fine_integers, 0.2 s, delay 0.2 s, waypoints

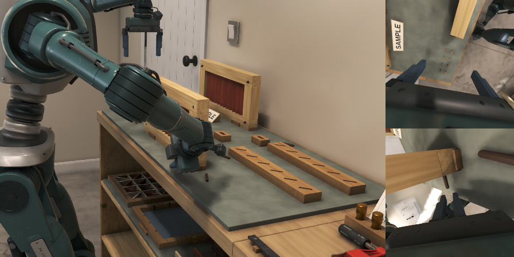R 361 -114 43, -14 81 -57, 12 -56 -82, 17. L 330 363 272, 0 0 -100, -96 -27 0, 110. Base. Camera 131 -1316 484, 22 94 -27, 98 -22 4
36072,-11418,4290,-21726,-2091,846,1657,33011,36260,27186,25024,-18976,38,11000,0,0,0

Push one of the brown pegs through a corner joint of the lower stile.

35725,-11489,4218,-21739,-2123,761,1657,32993,36322,27260,24929,-19100,21,11000,0,-18,2
